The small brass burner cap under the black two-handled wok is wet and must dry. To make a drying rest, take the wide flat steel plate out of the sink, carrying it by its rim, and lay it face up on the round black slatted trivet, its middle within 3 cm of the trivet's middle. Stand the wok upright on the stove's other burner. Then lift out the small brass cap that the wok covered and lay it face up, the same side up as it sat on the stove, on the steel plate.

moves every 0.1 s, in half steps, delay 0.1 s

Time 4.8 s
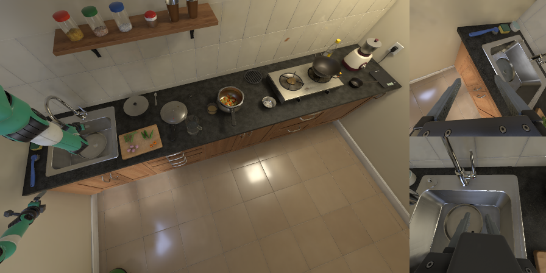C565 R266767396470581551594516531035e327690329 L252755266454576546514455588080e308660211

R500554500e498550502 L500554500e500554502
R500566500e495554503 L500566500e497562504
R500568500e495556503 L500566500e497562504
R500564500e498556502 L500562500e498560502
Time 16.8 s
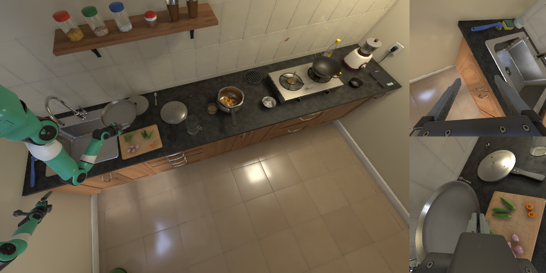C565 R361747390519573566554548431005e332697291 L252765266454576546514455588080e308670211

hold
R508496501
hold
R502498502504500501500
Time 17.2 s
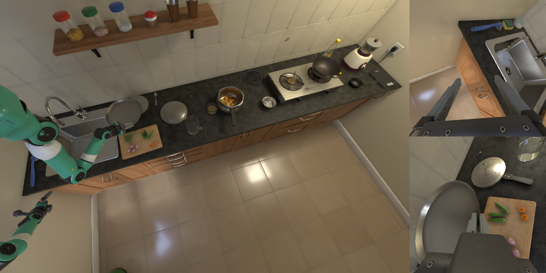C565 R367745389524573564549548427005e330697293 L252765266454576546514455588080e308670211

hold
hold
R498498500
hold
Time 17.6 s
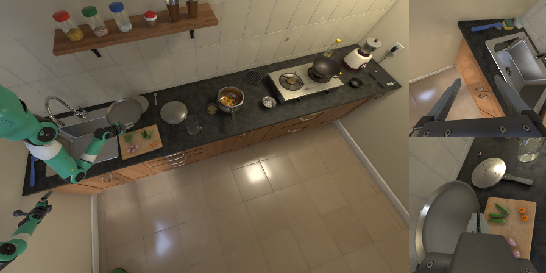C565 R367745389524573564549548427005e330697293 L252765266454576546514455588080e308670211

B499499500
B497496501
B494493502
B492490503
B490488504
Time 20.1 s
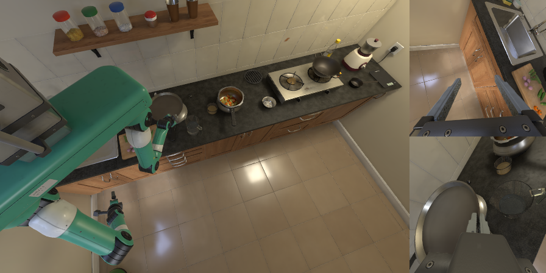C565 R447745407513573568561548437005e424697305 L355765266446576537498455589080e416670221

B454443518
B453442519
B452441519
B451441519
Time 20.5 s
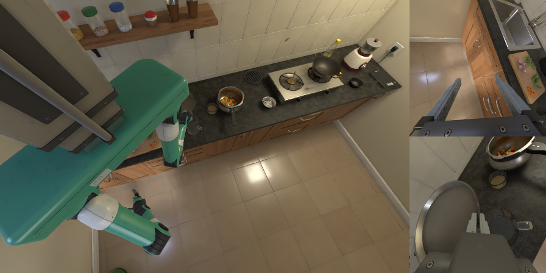C565 R472745415509573568564548440005e454697312 L388765270445576534494455589080e450670227

B451440519
B451439520
B451439520
B450439519
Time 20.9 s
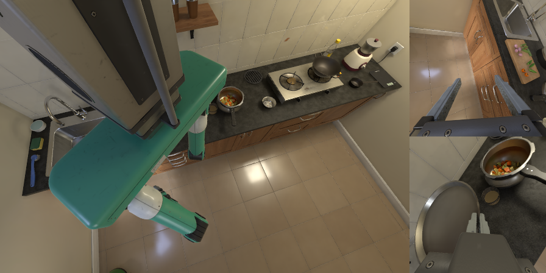C565 R497745426505573569567548444005e485697321 L422765276443576531488455589080e486670237

B450439519
B450439520
B451440520
B451440519
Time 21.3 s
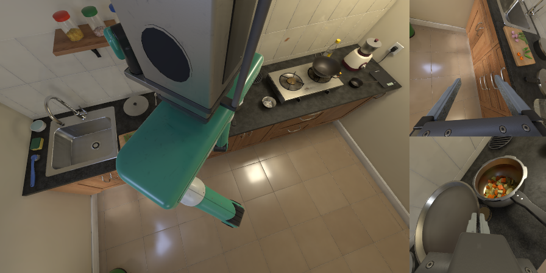C565 R522745437501573569571548448005e516697333 L455765283441576528483455588080e522670248

B451440519
B451440519
B452441519
B453443519
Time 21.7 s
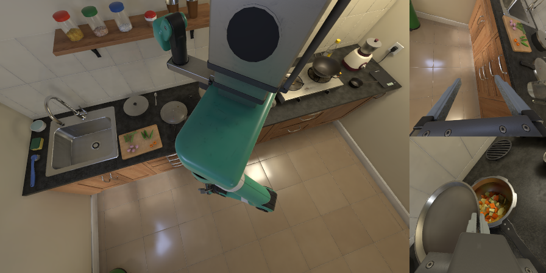C565 R546745450497573569573548452005e546697346 L488765293439576524478455587080e557670262

B454444518
B455445518
B456446517
B457447517
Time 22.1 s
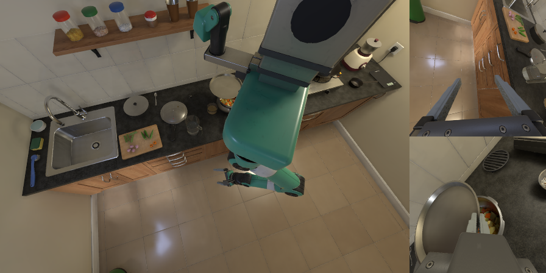C565 R568745464493573568576548456005e573697359 L518765303438576521474455585080e589670276

B458449516
B459450516
B461452516
B462454515
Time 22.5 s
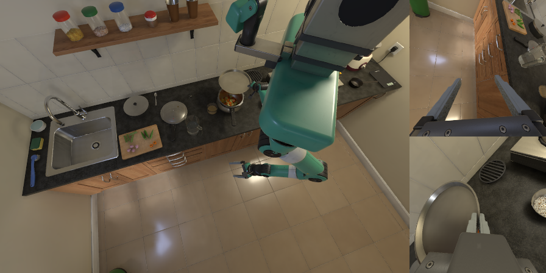C565 R587745477490573568578548460005e598697373 L545765314437576518470455584080e617670291

B464456514
B465458513
B467460513
B469463512
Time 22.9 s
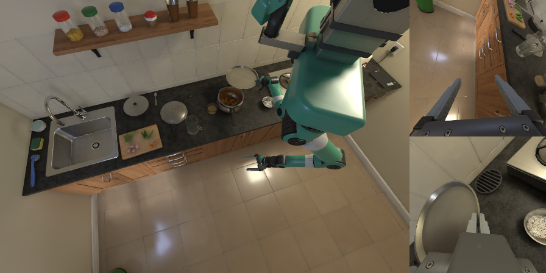C565 R602745489487573568579548463005e618697386 L568765325437576515466455583080e641670305

B471465512
B473467511
B475469510
B477472509
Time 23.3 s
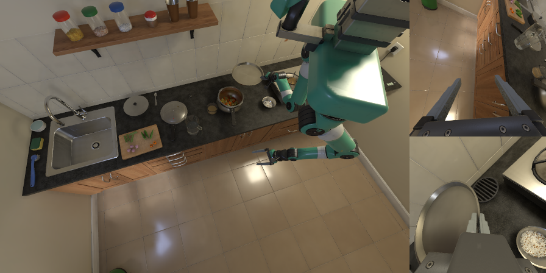C565 R614745499485573567581548466005e634697397 L585765334436576513463455581080e660670317

B479475508
B481478507
B483480506
B485483506
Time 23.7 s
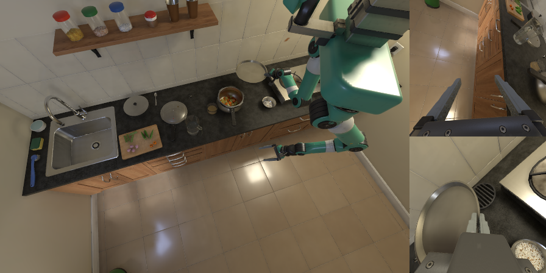C565 R623745507484573567581548468005e646697406 L597765341436576512462455581080e673670326

B488485505
B490488504
B492492503
B494496502
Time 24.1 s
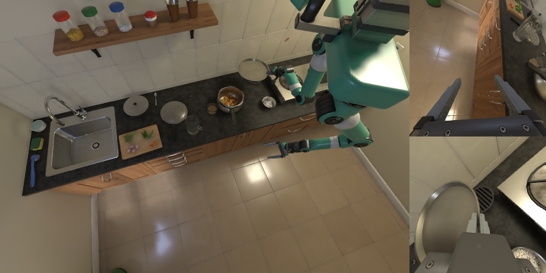C565 R628745511483573567582548469005e652697411 L604765345436576511461455580080e681670331

R498498500502500502500 B497498501
R498498500
hold
hold
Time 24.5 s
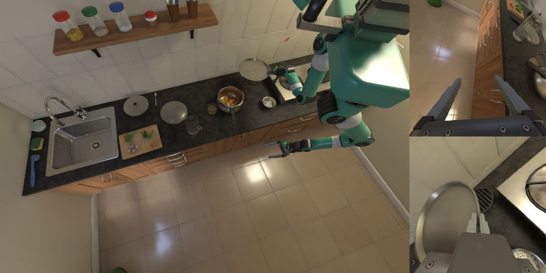C565 R629745512482572567582548469005e654697412 L606765345436576511460455580080e683670332

hold
hold
R504516511502506502500
R508538522502514502500
R512566537502522502500
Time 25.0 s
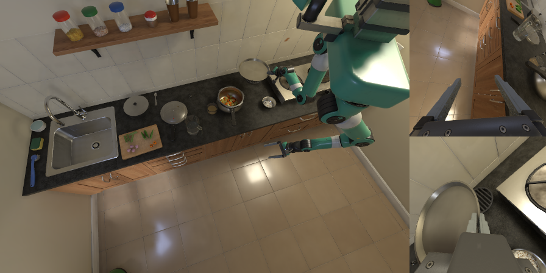C565 R629746512483572567582548468005e654697412 L606765345436576511460455580080e683670332

R516586548500528502500
R516600556499532504500
R518606558499532504500
R515606550499528504500
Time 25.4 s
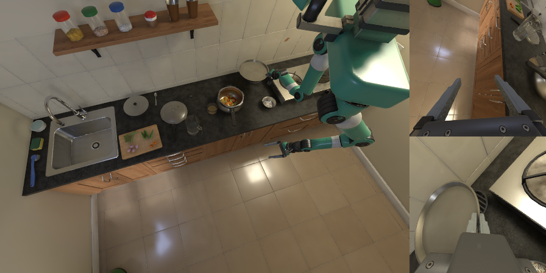C565 R632760520494572569575548455005e653700419 L606765345436576511460455580080e683670332

R512600537502520502500
R508596524502512502500
R507592518502506502500
R506584511
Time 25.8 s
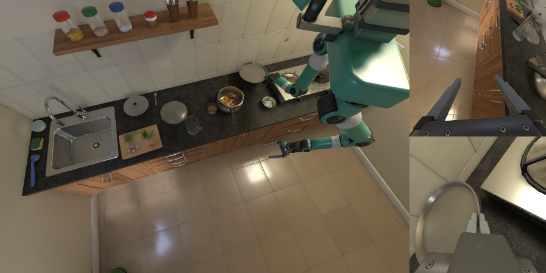C565 R634776526502572569570549447005e650702431 L606765345436576511460455580080e683670332

R504574509
R502560502
R498548500
R498532500
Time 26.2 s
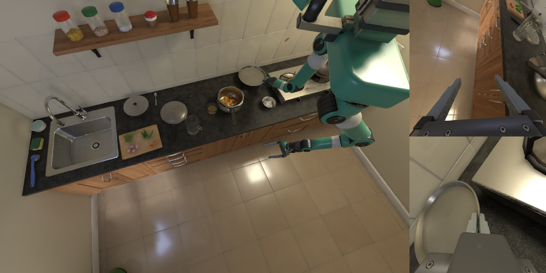C565 R635788527502572569569549447005e647703440 L606765345436576511460455580080e683670332

hold
R498506500 L500500502
hold
hold
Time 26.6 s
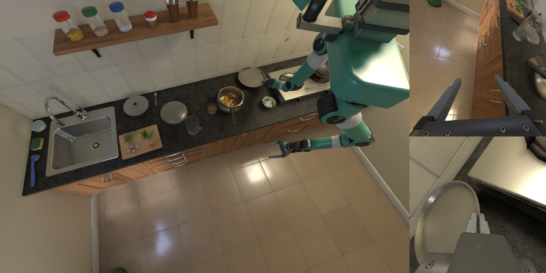C565 R635791527502572569569549447005e646702444 L606765345436576511460455580080e683670332

hold
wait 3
R500496500
hold
hold
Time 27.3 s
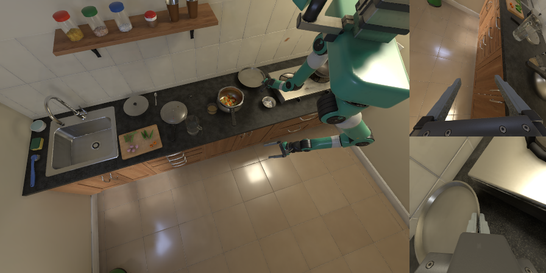C565 R635791527502572569569549447005e646702444 L606765345436576511460455580080e683670333

hold
R504498509
R511500516
R514504523
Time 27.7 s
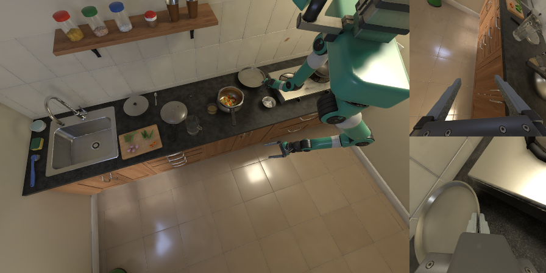C565 R635791527502572569569549447005e646702444 L606765345436576511460455580080e683670333

R516506521
R513510517
R508510512
R503508505
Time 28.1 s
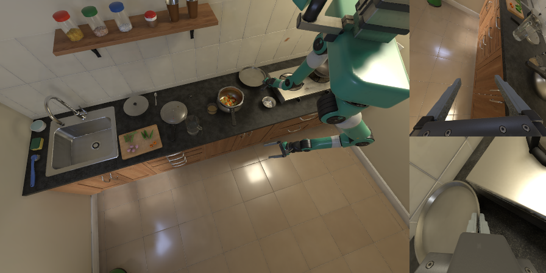C565 R637792531502572569569549447005e645702448 L606765345436576511460455580080e683670333

hold
hold
hold
hold
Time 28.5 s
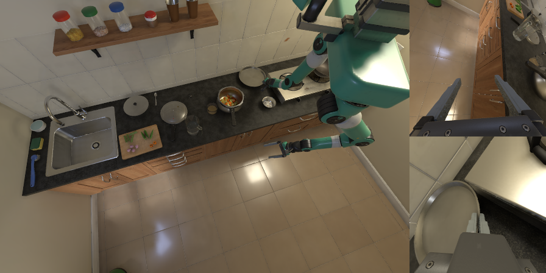C565 R638793531502572569569549447005e645702450 L606765345436576511460455580080e683670333

hold
hold
R500502500498500500519
hold
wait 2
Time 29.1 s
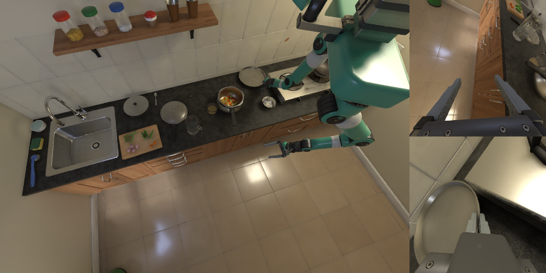C565 R638793531502572569569549447014e645702450 L606765345436576511460455580080e683670333

R500498498
R500480490
R498460477
R494442466500500500500
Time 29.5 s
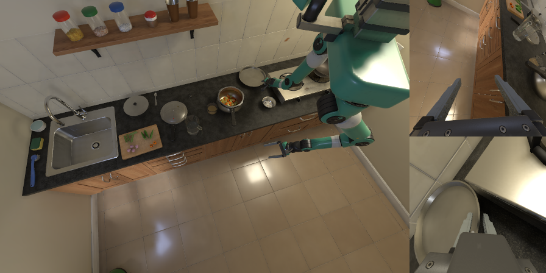C565 R638793531502573569569548447024e645702449 L606765345436576511460455580080e683670333

R486428465
R472412473500498500500
R461400481500496498500
R453402490504486491500
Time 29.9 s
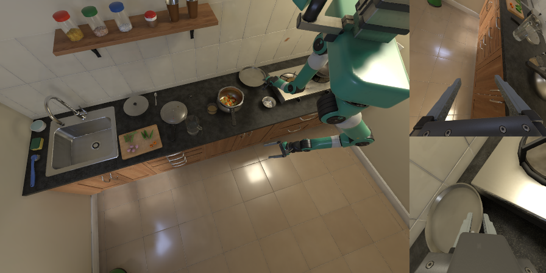C565 R636783526503573569569548446024e648702435 L606765345436576511460455580080e683670333

R450412493505476483503
R452432497509468475500
R456448498509464471500
R460462499510462469500
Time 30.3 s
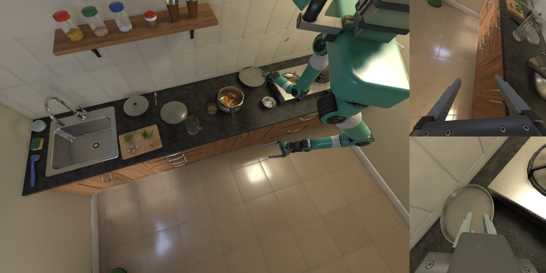C565 R629768524501571570578544455027e652702429 L606765345436576511460455580080e683670333

R464468498510460469500
R466474498510460469500
R467478500510460469503
R467480500510460469500
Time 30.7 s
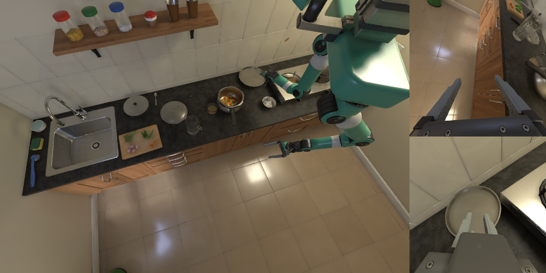C565 R623763524497568574592531475027e653702428 L606765345436576511460455580080e683670333

R468482498508460469500
R468484498508460469500
R468484498508460469503
R468484498510460469500
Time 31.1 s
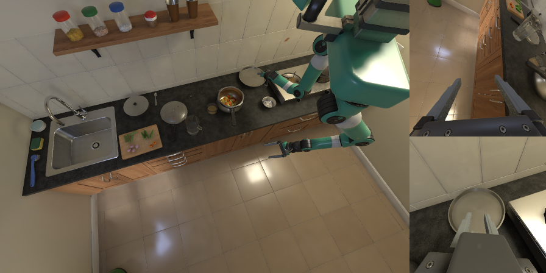C565 R618760524492565575599516497030e654702428 L606765345436576511460455580080e683670333

R468482496510460469500
R468484496507460471500
R468484496507460471500
R468484498507460471500
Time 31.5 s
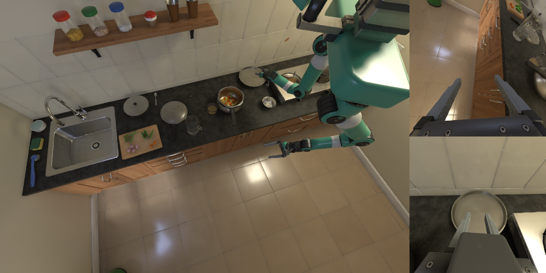C565 R613757523487563576598499519033e655701428 L606765345436576511460455580080e683670333

R468484496510460469504
R470484497510460469500
R468484496510460469505
R468484496508460469500
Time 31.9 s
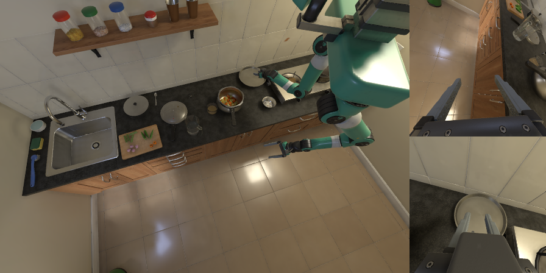C565 R608755523480562576590482539037e655701429 L606765345436576511460455580080e683670333

R468484496508460469500
R468484496508460469500
R468484496510460469500
R468484496510460469503
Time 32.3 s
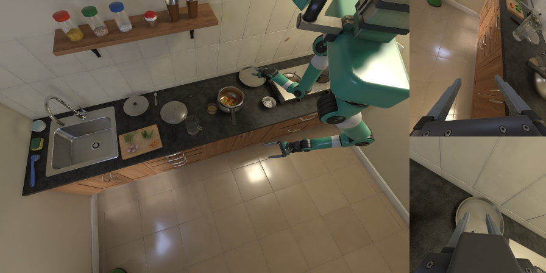C565 R603752522475563573575465556038e655702429 L606765345436576511460455580080e683670333

R470486497509460471504
R470486497507462471500
R472486495507464473500
R480490496506474481500
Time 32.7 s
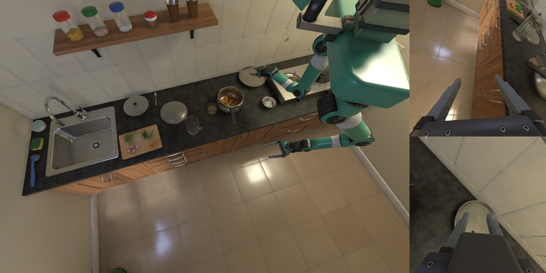C565 R598750522470564571555451568042e654702430 L606765345436576511460455580080e683670333

hold
hold
hold
hold
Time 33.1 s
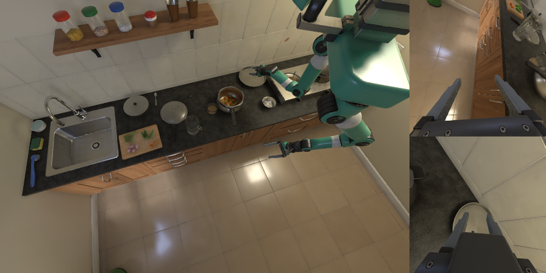C565 R596749521467565569543446572042e653702431 L606765345436576511460455580080e683670333

hold
hold
hold
R500502500
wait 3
R500500498 L500500498
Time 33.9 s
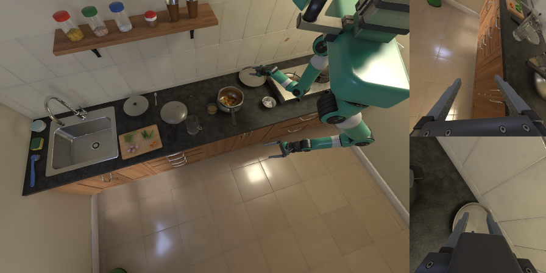C565 R595749521467565569543446572042e653702431 L606765345436576511460455580080e683670333

B495498495
B486494487
B474489477
B464485469
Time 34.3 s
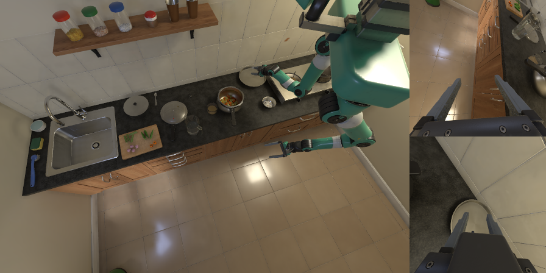C565 R602749522469565569545446571042e657702431 L608765346436576512462455581080e685670332

B456482461
B449479454
B443476449
B439475446
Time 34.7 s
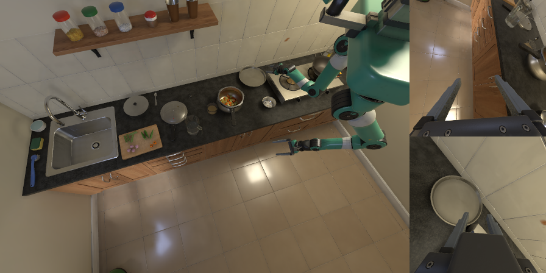C565 R639749528477565573553446565042e680702431 L624765352438576520472455585080e697670329

B437475444
B436475444
B438476445
B442477448
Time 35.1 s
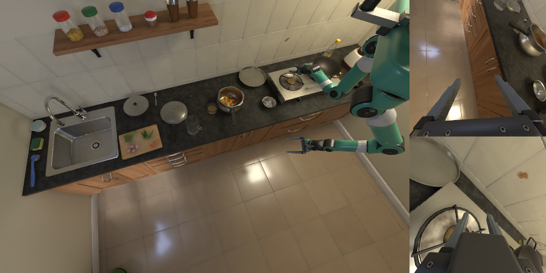C565 R691749528489565575563446556042e714702425 L647765357442576530486455588080e715670322

B449479453
B456481460
B464485468
B473489476
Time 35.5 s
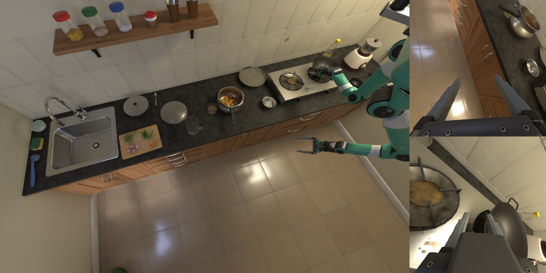C565 R731749522499565576570446547042e742702417 L665765358446576537498455589080e728670314

B483493485
hold
hold
hold
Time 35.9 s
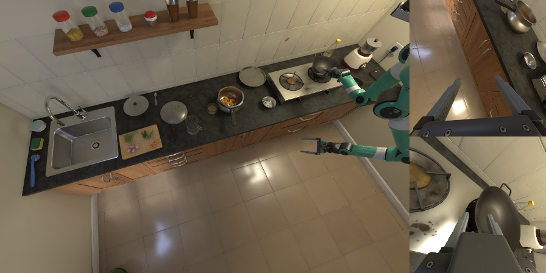C565 R742749519502565576571446544042e752702412 L670765358448576539502455589080e733670311

hold
hold
R500502502500500500496
R499512514496500499500
R499524528494498499492
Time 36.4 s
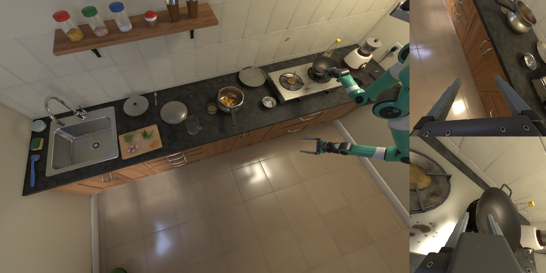C565 R742749519502565576571446544042e752702412 L670765358448576539501455589080e733670311

R498536542490498500500
R499544551490498500497
R499542549490498500500
R498538542490498500497
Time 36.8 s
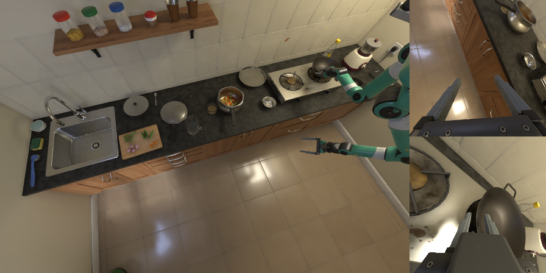C565 R742754524502568573571447547031e750703420 L670765358448576539502455589080e733670311

R500530533
R499526526492500501500
R501518516
hold
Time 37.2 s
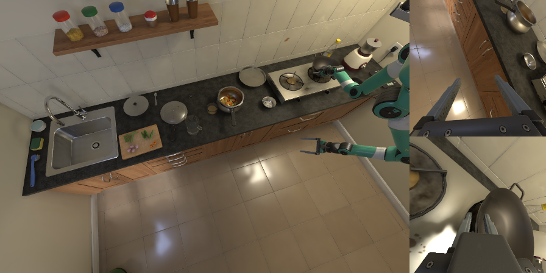C565 R741759530501571570570450550028e749702428 L670765358448576539502455589080e733670311

hold
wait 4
R498500502
hold
hold
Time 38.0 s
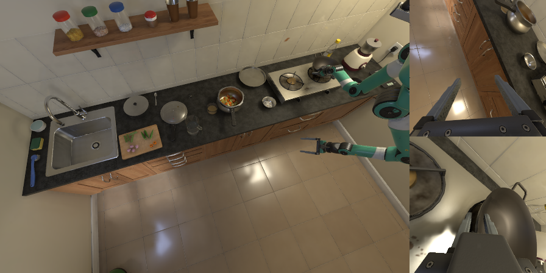C565 R741760531501572569571450551028e749702430 L670765358448576539501455589080e733670311

hold
hold
R500500500500500500472
hold
hold
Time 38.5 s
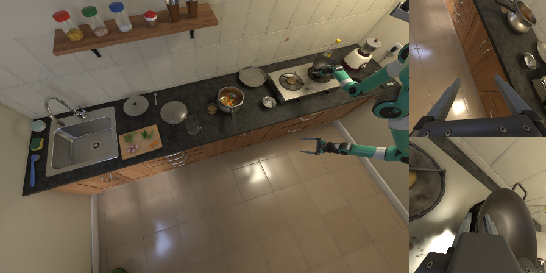C565 R741760532501572569571450551022e749702430 L670765358448576539501455589080e733670311

hold
hold
hold
R496494497
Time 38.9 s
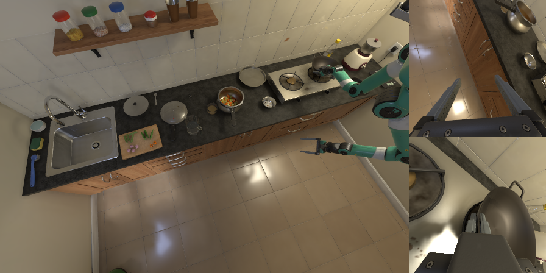C565 R741760532502571570571450550008e749702430 L670765358448576539501455589080e733670311

R494478497
R491462496
R492450499
R492456499
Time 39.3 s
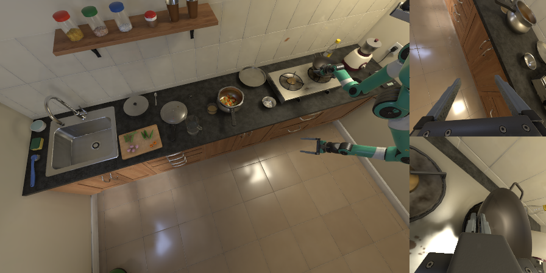C565 R740757531501573568571452551008e749702430 L670765358448576539501455589080e733670311

hold
hold
R502484502
hold
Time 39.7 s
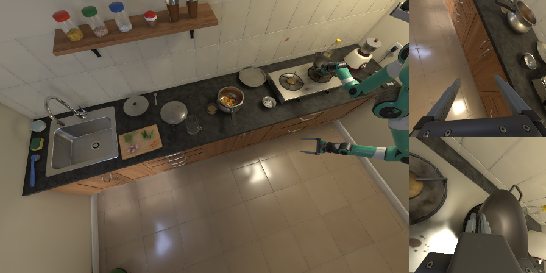C565 R739753531499573568572453551009e749702429 L670765358448576539501455589080e733670311

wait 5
R504494503
hold
hold
R504496503
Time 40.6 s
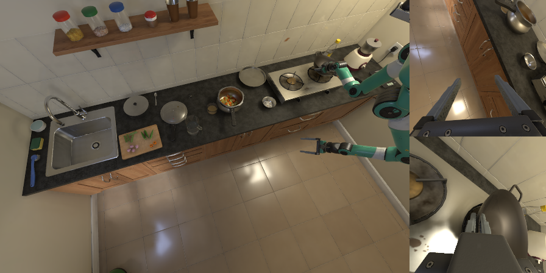C565 R740752531500573568572453551009e749702429 L670765358448576539501455589080e733670311

R504496503505500493500
R504496503506500491500
hold
R498496498504498491500
R482496485506488487500
